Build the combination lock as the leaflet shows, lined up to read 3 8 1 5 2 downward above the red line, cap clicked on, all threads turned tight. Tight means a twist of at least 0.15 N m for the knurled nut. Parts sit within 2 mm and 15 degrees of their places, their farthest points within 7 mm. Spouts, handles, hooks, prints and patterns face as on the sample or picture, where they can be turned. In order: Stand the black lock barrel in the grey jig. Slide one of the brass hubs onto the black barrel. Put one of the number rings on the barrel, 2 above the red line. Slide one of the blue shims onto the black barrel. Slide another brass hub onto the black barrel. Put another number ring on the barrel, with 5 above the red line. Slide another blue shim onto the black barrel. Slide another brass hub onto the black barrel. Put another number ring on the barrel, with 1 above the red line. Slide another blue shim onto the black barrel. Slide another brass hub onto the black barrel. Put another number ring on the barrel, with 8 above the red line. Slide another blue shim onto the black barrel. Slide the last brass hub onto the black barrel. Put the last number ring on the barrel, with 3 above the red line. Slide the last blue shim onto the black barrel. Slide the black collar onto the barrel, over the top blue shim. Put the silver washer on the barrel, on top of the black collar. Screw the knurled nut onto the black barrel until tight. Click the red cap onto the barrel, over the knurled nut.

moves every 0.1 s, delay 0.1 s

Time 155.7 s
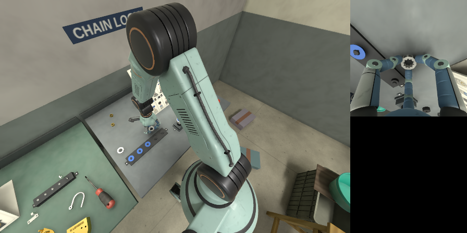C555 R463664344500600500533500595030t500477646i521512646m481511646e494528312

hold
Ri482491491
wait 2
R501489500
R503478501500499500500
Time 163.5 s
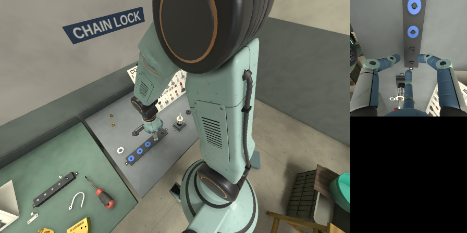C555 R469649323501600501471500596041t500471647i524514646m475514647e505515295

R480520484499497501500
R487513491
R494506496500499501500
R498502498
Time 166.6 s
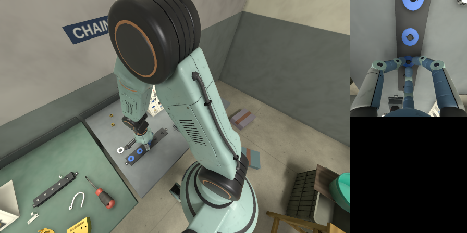C555 R461661318500600500468500595017t500484646i515509646m486509646e494521299

Rm512493494
Rt500509496i488493494m513492493
R500496500t500510495i487492493m514491492
R500486500
R507474505
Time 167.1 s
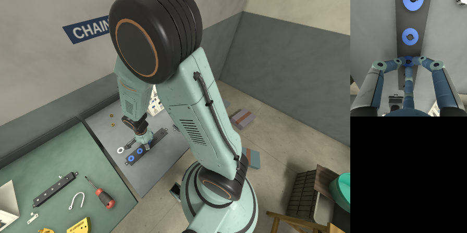C555 R461658318500600500468500595016t500484646i515509646m487509647e496520298

R518465513500501500500
R529461521500502500500
R537461527500502499500
R541462531500502499500
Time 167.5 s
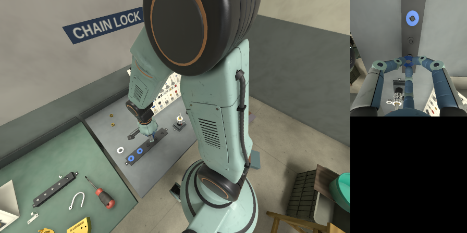C555 R472642326499600500470500595016t500484646i515509646m487509647e512512292

R543464532500502499500
R545467533500502499500
R547470534500502499500
R545476533500502499500
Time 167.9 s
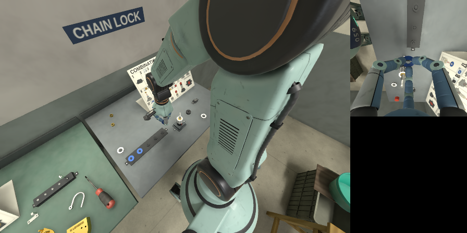C555 R489629338499600500472500596016t500484646i515509646m487509647e522508286

R539484529
R532491523
R522496516
R513498510500501499500
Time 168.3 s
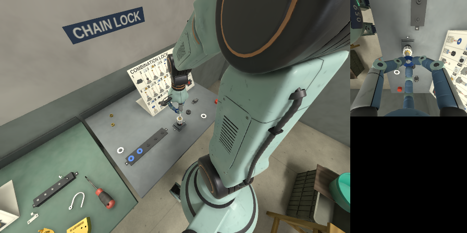C555 R505623349499600500473500596016t500484646i515509646m487509647e526507284

R505499504
hold
R500500500501500499500
hold
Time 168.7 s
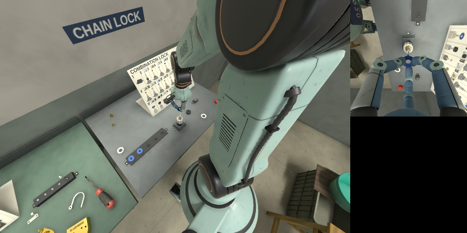C555 R507622351500600500474500597016t500484646i515509646m487509647e526508285

hold
hold
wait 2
R500507500500505500500
R500514500500509500500
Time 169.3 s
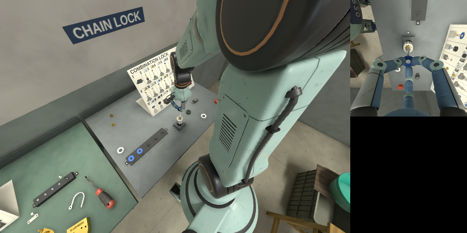C555 R507623351500600500477500597016t500484646i515509646m487509647e525508286

R500520500500507500500
R500524500
R500524499
R500522500
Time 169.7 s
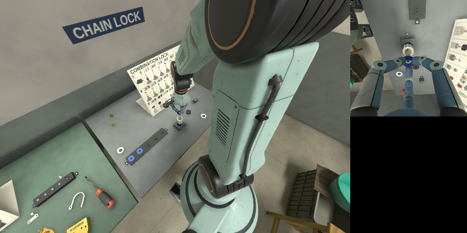C555 R507633351500600500483500599016t500484646i515509646m487509647e523510292

R500516500
R501511499
R501506499
R500502500
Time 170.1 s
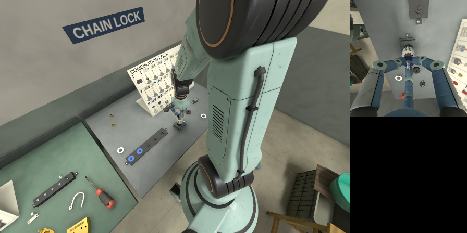C555 R507638351500600500483500599016t500484646i515509646m487509647e522511296

hold
hold
R500506500
R500512500
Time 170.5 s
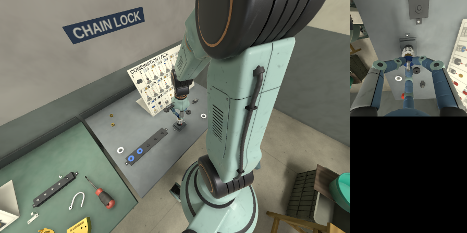C555 R507640351500600500483500599016t500484646i515509646m487509647e521511297

R500513500
R500510500
R500505499
hold
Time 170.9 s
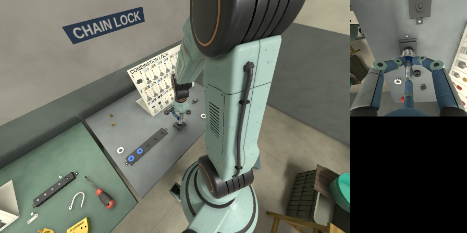C555 R507644351500600500483500599016t500484646i515509646m487509647e520513301

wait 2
Rt500509496i488493494m512492493
Rt500503498i494497497m505496497
Rt500497500i501501499m498500499
Rt500495500i504502500m495502500
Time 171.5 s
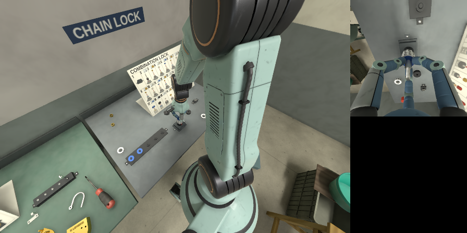C555 R507644351500600500483500599017t500484646i515509646m486508646e520512300

Rt500494501
Rt500496501
Rt500499500
hold
hold
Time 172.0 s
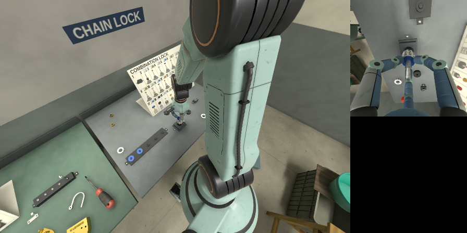C555 R507644351500600500483500599026t500479646i518511646m482511647e520512301

R500490500t500497500i502501500m498501500
R500479501
R500468501
R498462501
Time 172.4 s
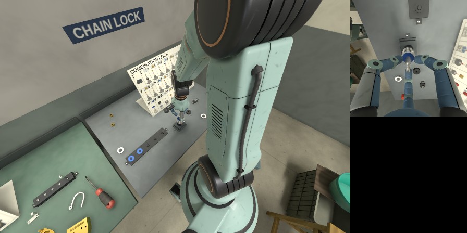C555 R507635351500600500483500599030t500476646i520511646m480512647e523510294

R491471500
R481484500
R465499501499499500500
R451511501499497500500
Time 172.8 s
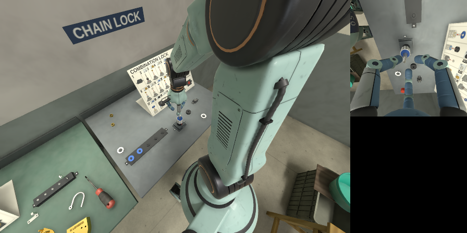C555 R499627351500600500483500598031t500476646i520512646m480512647e522509290

R443518501500497500500
R441519500500497501500
R441519500500497501500
R441519500500496501500
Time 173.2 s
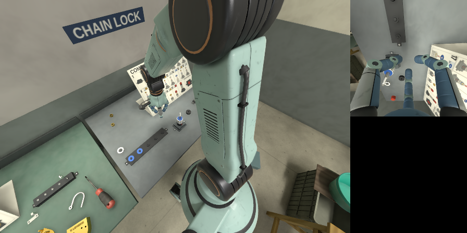C555 R474635351501600500478501598031t500476646i520512646m480512647e511515300

R439520500500496501500
R440520500500497501500
R440520500500496501500
R439520500500496502500
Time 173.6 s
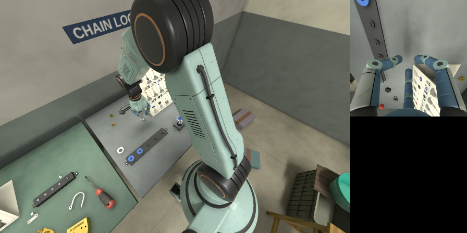C555 R447643351501600499472501596031t500476646i520512646m480512647e495525308

R441519500501496502500
R442519500501496501500
R441520500500496501500
R443520500500496501500
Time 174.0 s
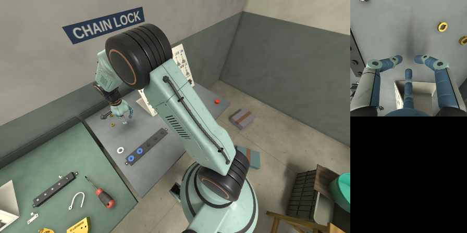C555 R421651351501600500467501594031t500476646i520512646m480512647e479539312

R449517500500497501500
R457514500500497501500
R470510501
R481507501501499501500
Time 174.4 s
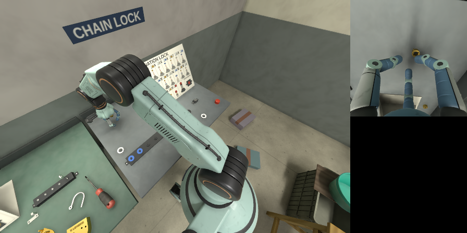C555 R403657351501600499463501593031t500476646i520512646m480512647e468553313

R490503500
R497501500500499501500
hold
hold
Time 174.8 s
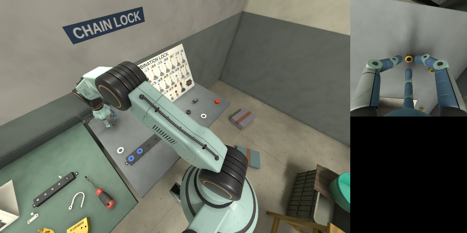C555 R400658352500600500462500592031t500476646i520512646m480512647e466556313

hold
hold
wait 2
R500506501
R499513501
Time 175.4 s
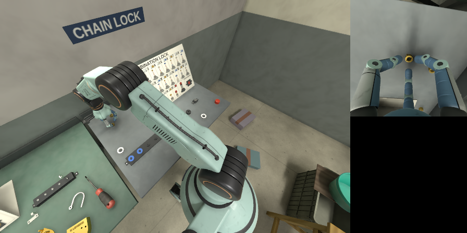C555 R400658352500600500462500592031t500476646i520512646m480512647e466556314

R499514501
R500511501
R500506500
hold
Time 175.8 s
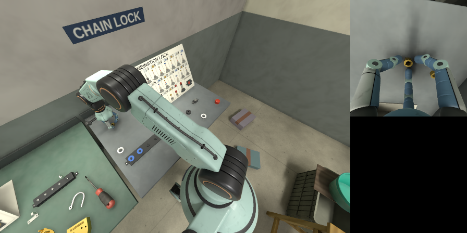C555 R400663352500600500462500592031t500476646i520512646m480512647e465559314

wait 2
Rt500505500i496498500m504497500
hold
Rt500505500i496498500m504498500
Rt500505500i496498500m505498500
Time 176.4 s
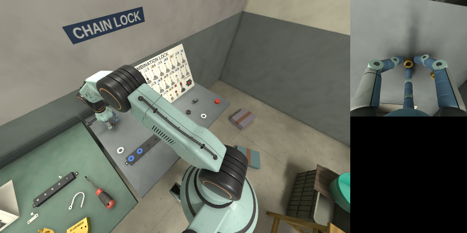C555 R400663352500600500462500592024t500480646i517510646m483510647e465559314

Rt500505500i496498500m505498500
Rt500505500i496498500m504497500
Rt500501499i499499499m502499499
Rt500505497i493496496m507496496
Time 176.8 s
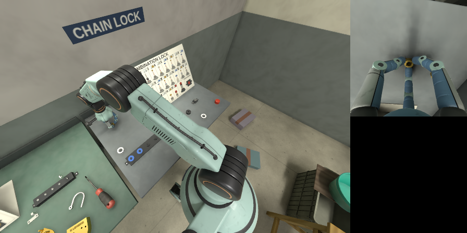C555 R400663352500600500462500592018t500484647i515509647m485509647e465559314

Rt500509495i488493493m513492492
Rt500512494i485491491m515491491
Ri486492492
hold
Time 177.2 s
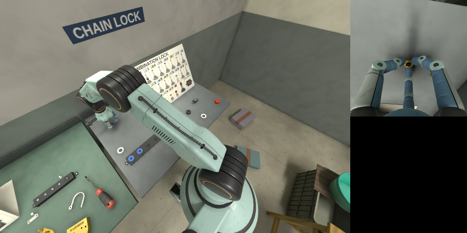C555 R400663352500600500462500592015t500484646i513508646m487508646e465559314

Ri487493493
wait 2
R501491500
R503481501500501500500
R514475501500503500500
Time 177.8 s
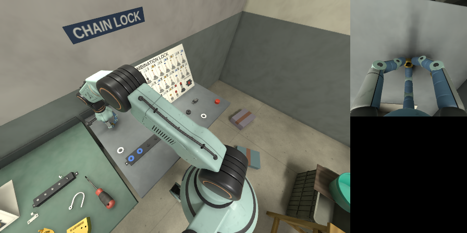C555 R400662352500600500462500592015t500484646i513508646m487508646e465558314

R527473500500505500500
R541472500500508500500
R551475501500509499500
R555478501500510499500
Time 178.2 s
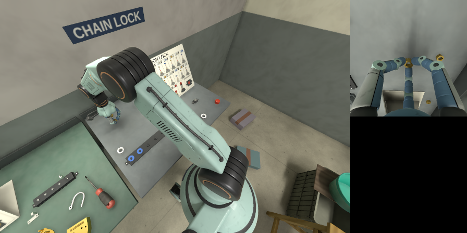C555 R411651352499600500469500595015t500485646i513508646m487508646e474544312

R555479500500510499500
R557478500499510499500
R556479500499510499500
R558480500500510499500
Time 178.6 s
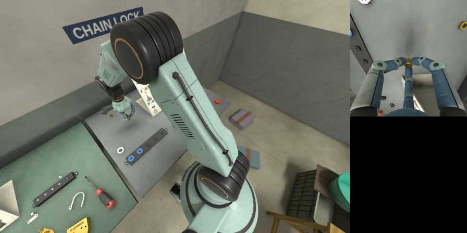C555 R436641352500600500484500599015t500485646i513508646m487508646e490528309

R558481500500510499500
R558481500500510499500
R558482500499510499500m513490492
R559484500499510499500
